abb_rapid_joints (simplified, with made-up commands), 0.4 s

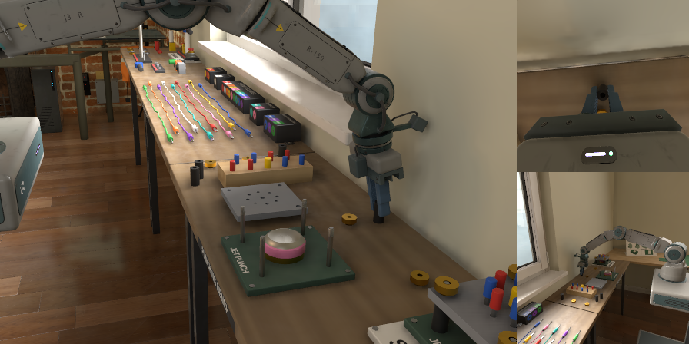R joints 14 71 13 54 -14 45 -3, 783 -96 32, 21 0 -98, 3 -100 1, 18. Torso joints 528. Base. Camera 327 -883 428, 25 90 -35, 96 -26 2
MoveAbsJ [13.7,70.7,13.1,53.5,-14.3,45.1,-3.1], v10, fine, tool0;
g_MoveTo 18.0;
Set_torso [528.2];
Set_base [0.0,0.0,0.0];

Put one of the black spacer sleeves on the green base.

MoveAbsJ [15.0,66.7,13.7,59.4,-15.0,43.3,-2.4], v60, fine, tool0;
g_MoveTo 0.4;
